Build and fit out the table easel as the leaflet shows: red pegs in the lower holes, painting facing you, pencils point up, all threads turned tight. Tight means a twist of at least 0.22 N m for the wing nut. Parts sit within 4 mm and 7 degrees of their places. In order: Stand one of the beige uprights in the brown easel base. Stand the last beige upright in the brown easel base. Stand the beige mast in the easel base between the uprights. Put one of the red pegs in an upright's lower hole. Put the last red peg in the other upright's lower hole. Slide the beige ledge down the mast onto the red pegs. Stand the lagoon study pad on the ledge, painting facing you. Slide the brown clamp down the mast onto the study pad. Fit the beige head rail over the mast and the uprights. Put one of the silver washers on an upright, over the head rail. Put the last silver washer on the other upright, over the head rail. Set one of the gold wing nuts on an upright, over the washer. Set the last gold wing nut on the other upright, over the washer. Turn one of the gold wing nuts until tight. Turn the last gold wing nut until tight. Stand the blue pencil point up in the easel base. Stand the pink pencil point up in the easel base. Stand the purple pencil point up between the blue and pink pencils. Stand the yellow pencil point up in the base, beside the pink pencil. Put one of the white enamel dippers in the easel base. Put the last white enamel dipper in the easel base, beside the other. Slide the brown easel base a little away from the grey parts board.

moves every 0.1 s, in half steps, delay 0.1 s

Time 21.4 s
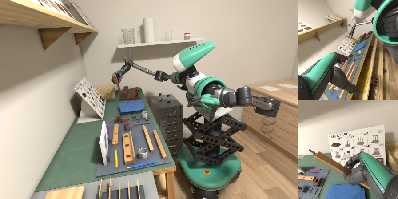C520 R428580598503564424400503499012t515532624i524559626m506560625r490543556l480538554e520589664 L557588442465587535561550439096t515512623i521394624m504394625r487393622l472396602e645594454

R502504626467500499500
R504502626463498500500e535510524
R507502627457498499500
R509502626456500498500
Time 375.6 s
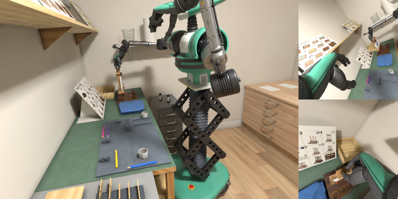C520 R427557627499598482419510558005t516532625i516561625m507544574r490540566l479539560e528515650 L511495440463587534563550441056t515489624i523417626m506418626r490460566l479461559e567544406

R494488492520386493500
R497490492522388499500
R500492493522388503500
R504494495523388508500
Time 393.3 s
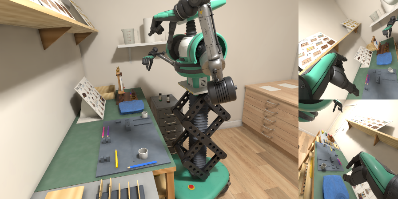C520 R494562604480587454464450421009t515529625i515564626m507543574r490540566l478539560e576578626 L510504440463587534563550441070t515512623i515397625m506456574r490460566l479461559e563556407

R502546499e480564483 L502546499e486548498
R502546499e479562486 L500544500e488548497
R500546500e479562486 L500544500e488548497
R500546500e479562486 L501546502e486550498
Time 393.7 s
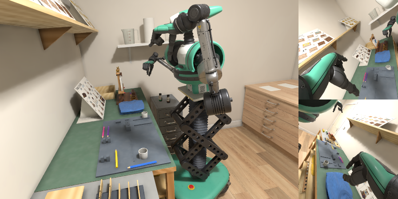C520 R494572604480587455464450421009t515529625i515564626m507543574r490540566l478539560e572591622 L510514440464587534564549441070t515512623i515397625m506456574r490460566l479461559e560566406

R500540500e476560488 L503542500e486548495
R501534502e474558492 L504532502500500503500e488538491
R501518502e474544495 L506516501e491522492
R503504500e482522496
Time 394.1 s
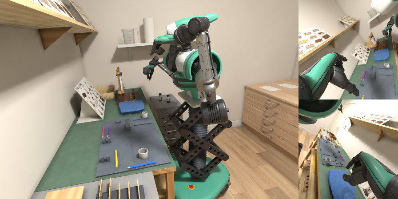C520 R494580604480587454464450421009t515529625i515564626m507543574r490540566l478539560e567603619 L511522440463587534564550441070t515512623i515397625m506456574r490460566l479461559e558574405

hold
hold
hold
hold
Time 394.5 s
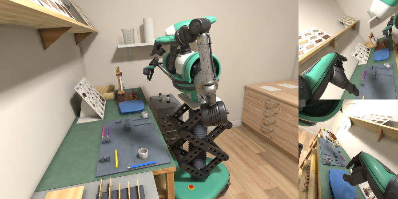C520 R494580604480587454464450421009t515529625i515564626m507543574r490540566l478539560e566603619 L511522440463587534563550441070t515512623i515397625m506456574r490460566l479461559e558574405

L491510494502504496500t500496502i500503501
L484522489503510490500t500490502i500508501e513504500
L476542481504516485500t500488501i500512500e523510500
L466560475503518480500t500489499e533512501
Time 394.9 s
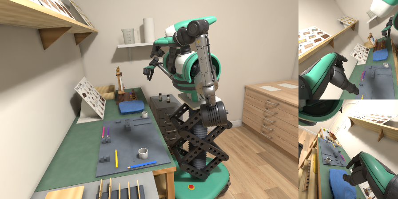C520 R494580604480587454464450421009t515529625i515564626m507543574r490540566l478539560e566603619 L510524439467587536563549439063t515507624i515402626m506456574r490460566l479461559e558574405

L458584467503522478500t500491495e532512503
L451598464502524476500t500490489i500506490e539500499
L450608463501524474500t500488484i500511482e529494496
L450610463498524474500t501490487i501510484e523474488
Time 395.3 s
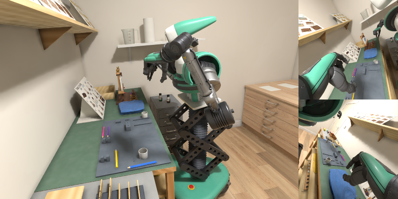C520 R494580604480587454464450421009t515529625i515564626m507543574r490540566l478539560e566603619 L502542432489590542559540430039t516490617i516416620m506456574r490460566l479461559e567576405

L450610463496524475500t501488492i501509491e512460483
L450610463496522478500t501490497i501510498e495456484
L453610463494522479500t501489499i501512500e470470490
L453610463493522480500t501492500i501510501e449488498
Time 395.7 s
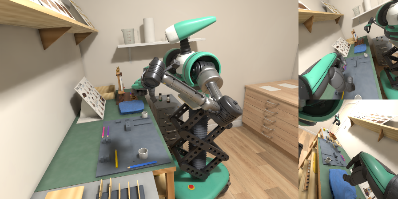C520 R494580604480587454464450421009t515529625i515564626m507543574r490540566l478539560e566603619 L493565425511590541553529420018t517477606i517430607m506456574r490460566l479461559e566568402

L452610466490522483500i501505500e437492502
L451610467489520486500t500497500i500503500e433496507
L455610466486520488500t499505500i500503499e430498513
L457612469486522491500t500499498i501508497m500500498r500500498l500500499e427500519
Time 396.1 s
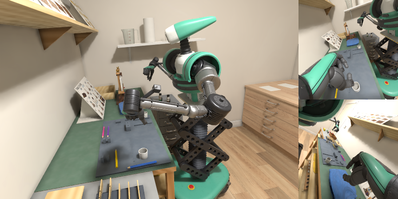C520 R494580604480587454464450421009t515529625i515564626m507543574r490540566l478539560e566603619 L485584418527590534544520413008t518470607i518436608m506456574r490460566l479461559e556568403

L460612470484522495500t500498500i500501500m500500501r500499500l500501500e426506525
L461612471483522500500t500496499i500502499m500500501r500500499
L468608477485520504500t500499500i499496501r500500501l500500501
L474600482486516505500
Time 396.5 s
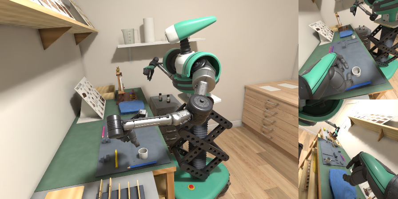C520 R494580604480587454464450421009t515529625i515564626m507543574r490540566l478539560e566603619 L476610410535592519530509405005t517469606i518440607m506457574r490460565l479461559e538570409

L483588488489512506500t500500501
L488572494492508506500
L493554498
L497538500497502502500
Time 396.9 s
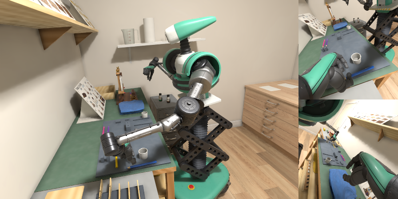C520 R494580604480587454464450421009t515529625i515564626m507543574r490540566l478539560e566603619 L473626408534593511522504403006t517468607i518437607m506456574r490460566l479461560e531573414

L500520500
hold
L500500500
hold
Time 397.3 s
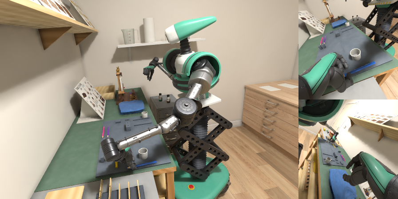C520 R494580604480587454464450421009t515529625i515564626m507543574r490540566l478539560e566603619 L473630407533594510522503402006t517468607i518437607m506456574r490460566l479461560e531574414

hold
L499502498500500503500
L499506498
L499508498
L497510500
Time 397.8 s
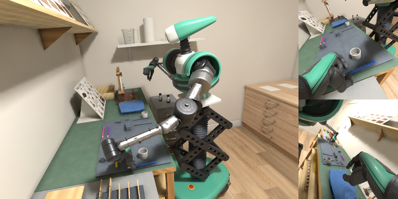C520 R494580604480587454464450421009t515529625i515564626m507543574r490540566l478539560e566603619 L473631407532594510522503402006t517468607i518437607m506456574r490460566l479461560e531574414

L496510498500498503500
L497512500
L500510500
L500510500
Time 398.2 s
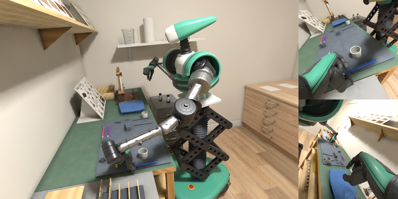C520 R494580604480587454464450421009t515529625i515564626m507543574r490540566l478539560e566603619 L472634407531594510523503403006t517468607i518437607m506456574r490460566l479461560e530574415

L500508500
L500508500
L500508500
L500506500
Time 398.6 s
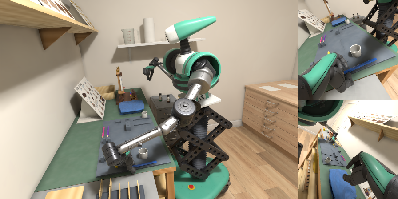C520 R494580604480587454464450421009t515529625i515564626m507543574r490540566l478539560e566603619 L472635407531594510523503403006t517468606i518437607m506456574r490460566l479461560e530575416

L500500500
hold
Lt500501500
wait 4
Lt500496500i501505500
hold
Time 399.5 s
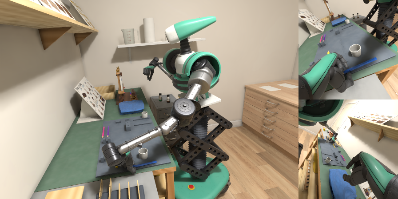C520 R494580604480587454464450421009t515529625i515564626m507543574r490540566l478539560e566603619 L472635407531594510523503403007t518469606i518437608m506456574r490460566l479461560e529575416

Lt500496500
Li500505500
Lt500498500i500505500
Lt500500501i499500500
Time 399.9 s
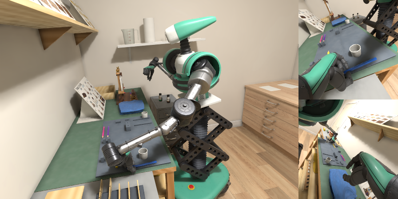C520 R494580604480587454464450421009t515529625i515564626m507543574r490540566l478539560e566603619 L472635407531594510523503403000t518465606i519443608m506457574r490460566l479461560e529575416

Lt500500499i500501499
L500500500t500498498i501503498m500500497r500500497l500500498
hold
Lt500497499i500504499m500500497r500500497l501500497
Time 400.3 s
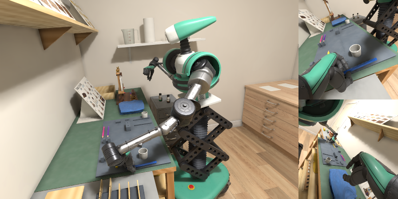C520 R494580604480587454464450421009t515529625i515564626m507543574r490540566l478539560e566603619 L472635407531594510523503403000t518464605i519444607m506456572r490460565l478461559e529575416

L500496500t500496499i500504499m500500497r500500497
L500488500m500500497r500500497l501499498
L500478500t500498499i500502499m500500497r500500497l500500498
L502468499m500500497r500499498l500499498
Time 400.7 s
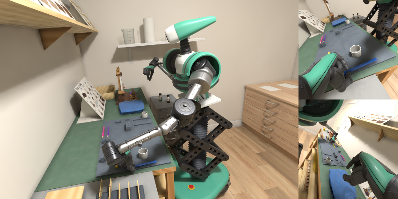C520 R494580604480587454464450421009t515529625i515564626m507543574r490540566l478539560e566603619 L472633407531594510523503403000t517464606i519445608m506456568r490460561l479460555e530574415

L500462500
L500462500
L500468500t501497499
L500476500
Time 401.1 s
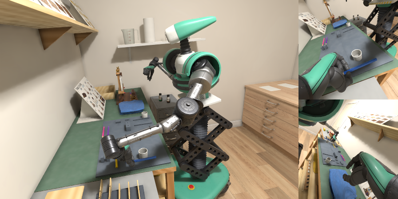C520 R494580604480587454464450421009t515529625i515564626m507543574r490540566l478539560e566603619 L472626407531595510523503403000t517465606i519445608m506456566r490459560l479459554e532573413

L500484500
L500492500502500499500
hold
hold
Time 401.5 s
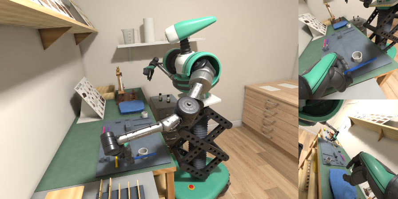C520 R494580604480587454464450421009t515529625i515564626m507543574r490540566l478539560e566603619 L472624407531594511522504403000t518464606i519445608m506456566r490459560l479459554e532572413

Lt500497499m500500501l501502499
hold
Ll501501500
Ll501501501
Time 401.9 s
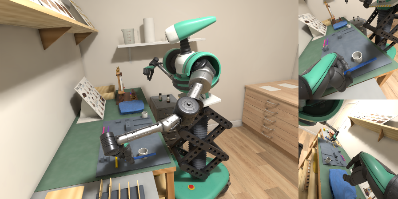C520 R494580604480587454464450421009t515529625i515564626m507543574r490540566l478539560e566603619 L472624407531594511523504403000t518464606i519445608m506456567r490459560l480462554e532572413

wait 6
R498486497500502500500e508486514 L497490510500500503500
R492472493500504500500e514474529 L491478522499500506500
R484452485499508498500e500470540 L483468540498502511500
R476438478498510497500 L474464559499502518500
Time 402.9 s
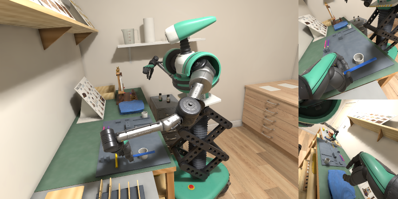C520 R493575602479587455462450422009t515529625i515564626m507543574r490540566l478539560e568599624 L470621411528596510522504402000t518464606i519445608m506456567r490459560l480462554e535573412

R464418469499514496500 L465456583498502527500
R459406461499518496500 L460450597497502532500
R457400455499520498500e434454559 L460448607497502537500e526506491
R457400452499520498500 L460448607497504540500e521504494
